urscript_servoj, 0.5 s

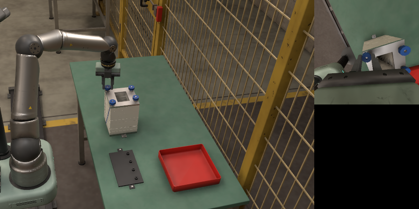R joints -83 26 -59 96 23 71 122, 424 307 210, 0 0 -100, 97 -23 0, 27. Torso joints 484. Base. Camera 104 -1162 1281, 29 74 -61, 95 -30 10
servoj([-1.4422, 0.4500, -1.0217, 1.6822, 0.4059, 1.2340, 2.1287])
rq_move(193)
set_torso([0.484])
set_base([0.000, 0.000, 0.0000])

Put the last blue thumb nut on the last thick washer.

servoj([-1.5097, 0.5096, -1.1451, 1.6878, 0.4913, 1.2650, 2.6502])
rq_move(255)
